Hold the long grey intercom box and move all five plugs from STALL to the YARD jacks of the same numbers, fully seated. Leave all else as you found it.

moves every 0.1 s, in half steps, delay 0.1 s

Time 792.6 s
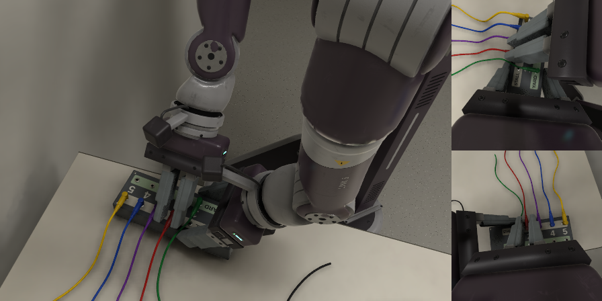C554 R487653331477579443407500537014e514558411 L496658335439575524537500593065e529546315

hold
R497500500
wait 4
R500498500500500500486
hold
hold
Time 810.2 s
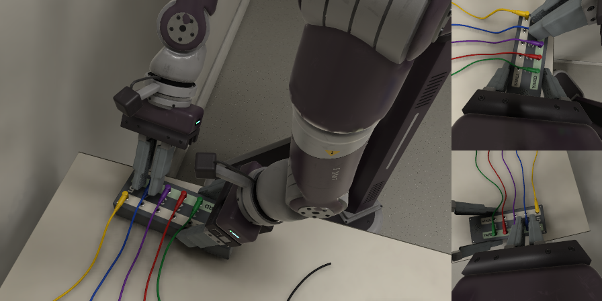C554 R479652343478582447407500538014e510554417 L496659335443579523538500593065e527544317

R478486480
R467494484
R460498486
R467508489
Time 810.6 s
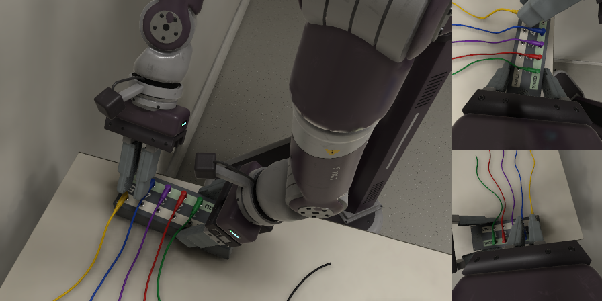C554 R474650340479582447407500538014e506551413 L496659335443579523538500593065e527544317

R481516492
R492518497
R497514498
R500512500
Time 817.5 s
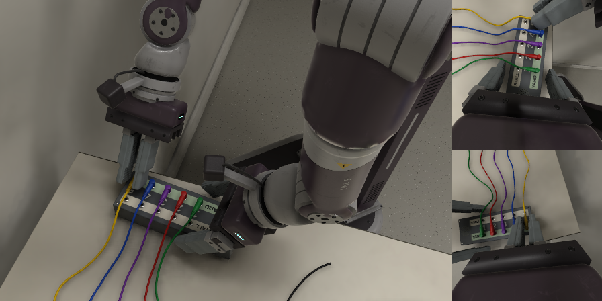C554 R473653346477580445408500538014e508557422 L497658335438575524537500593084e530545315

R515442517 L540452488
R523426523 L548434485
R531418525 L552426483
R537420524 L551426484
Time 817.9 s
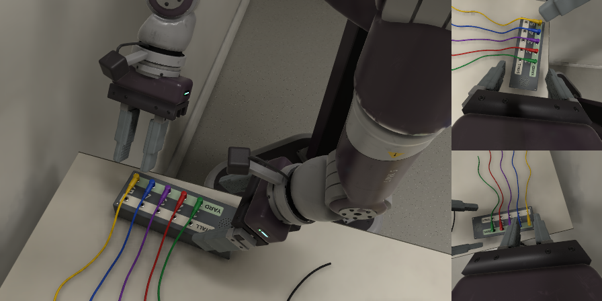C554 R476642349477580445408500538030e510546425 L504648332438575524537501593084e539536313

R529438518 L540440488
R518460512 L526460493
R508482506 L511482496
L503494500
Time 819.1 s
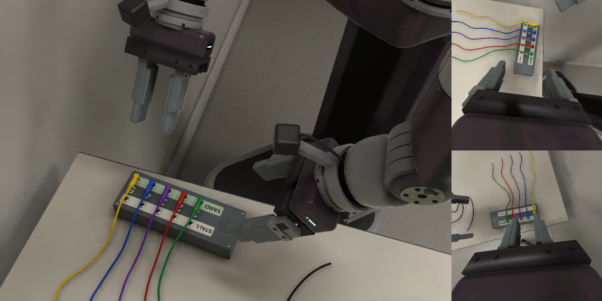C554 R482628352477580445408500538030e514531429 L513635329438575524537500593084e550522315

hold
hold
hold
hold
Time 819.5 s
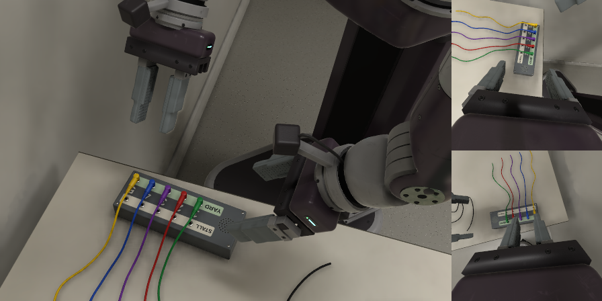C554 R482628352477580445408500538030e514531429 L513635329438575524537500593084e550522315

done
